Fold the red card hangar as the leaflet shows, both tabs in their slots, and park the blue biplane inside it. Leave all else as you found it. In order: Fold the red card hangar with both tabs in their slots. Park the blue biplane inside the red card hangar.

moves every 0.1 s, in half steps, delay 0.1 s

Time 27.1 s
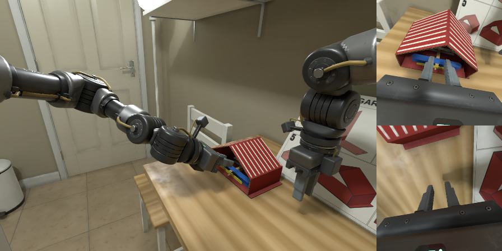C522 R570581339500600501588500548027e583490283 L529578373578547542548500412024e424531391

L438460466
L455470476
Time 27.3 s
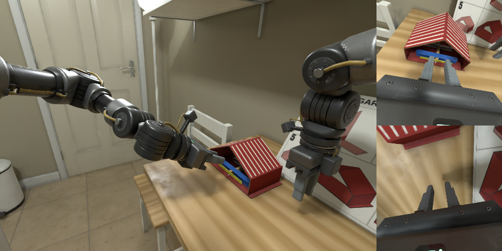C522 R570581339500600501588500548027e583490283 L523573369578547542548500412024e420529392

L472482486
hold
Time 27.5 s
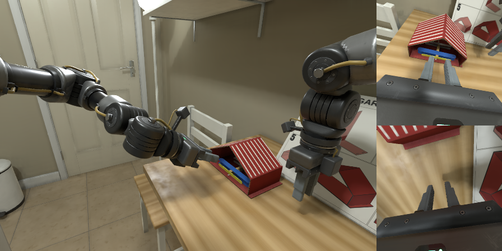C522 R570581339500600501588500548027e583490283 L519571367578547542548500412024e419528393

hold
hold
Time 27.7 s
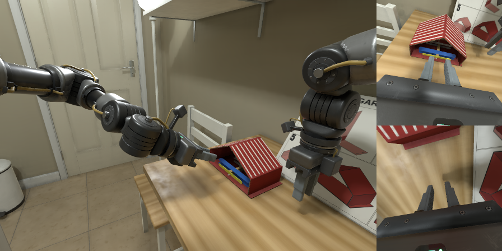C522 R570581339500600501588500548027e583490283 L519571367578547542548500412024e418528393

hold
L499500498
